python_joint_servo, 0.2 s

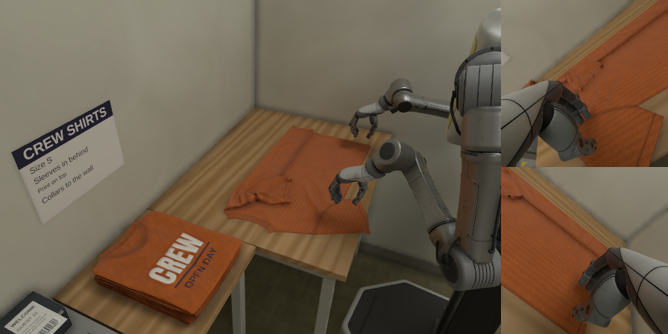R joints -14 35 -14 126 18 -64 19, 440 -344 84, 0 1 -100, 99 16 0, 34, tips 14 25 134, 25 76 135, 7 76 135, -11 76 131. L joints -15 15 -54 128 -34 -86 54, 336 100 91, 0 1 -100, -99 -13 0, 34, tips 14 -26 134, 25 -76 135, 7 -76 135, -11 -77 131. Torso joints 856. Base. Camera 85 1054 854, 45 -69 -56, -84 -54 0
right.servo_j([-0.245, 0.610, -0.250, 2.192, 0.323, -1.119, 0.335])
right.gripper.move(0.034)
right.move_thumb(0.014, 0.025, 0.134)
right.move_index(0.025, 0.076, 0.135)
right.move_middle(0.007, 0.076, 0.135)
right.move_ring(-0.011, 0.076, 0.131)
left.servo_j([-0.262, 0.260, -0.950, 2.236, -0.592, -1.504, 0.940])
left.gripper.move(0.034)
left.move_thumb(0.014, -0.026, 0.134)
left.move_index(0.025, -0.076, 0.135)
left.move_middle(0.007, -0.076, 0.135)
left.move_ring(-0.011, -0.077, 0.131)
torso.move(0.856)
base.move(0.000, 0.000, 0.000)

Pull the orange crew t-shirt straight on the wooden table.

right.servo_j([-0.259, 0.621, -0.230, 2.163, 0.336, -1.086, 0.325])
right.move_thumb(0.014, 0.026, 0.134)
left.servo_j([-0.291, 0.264, -0.989, 2.212, -0.640, -1.480, 0.986])
left.move_thumb(0.015, -0.026, 0.134)
left.move_middle(0.007, -0.075, 0.135)
